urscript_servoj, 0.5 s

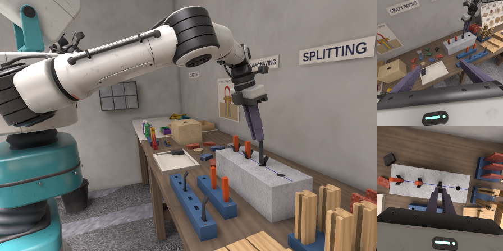R joints 109 32 -110 68 -83 77 50, 638 -260 214, 25 -7 -97, -28 -96 -1, 13. L joints 29 79 33 138 -70 89 22, 348 256 433, 69 -42 -59, -55 -83 -5, 128. Torso joints 371. Base. Camera 71 -738 399, 53 83 -19, 83 -55 -7
servoj([1.8939, 0.5565, -1.9284, 1.1842, -1.4448, 1.3361, 0.8781]) # right
rq_move(229) # right
servoj([0.5147, 1.3733, 0.5773, 2.4118, -1.2234, 1.5468, 0.3906]) # left
rq_move(0) # left
set_torso([0.371])
set_base([0.000, 0.000, 0.0000])

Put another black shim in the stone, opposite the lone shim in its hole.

servoj([1.8262, 0.5589, -1.9872, 1.2104, -1.4727, 1.2219, 0.9132]) # right
rq_move(238) # right
servoj([0.5143, 1.3710, 0.5785, 2.4127, -1.2241, 1.5486, 0.3907]) # left
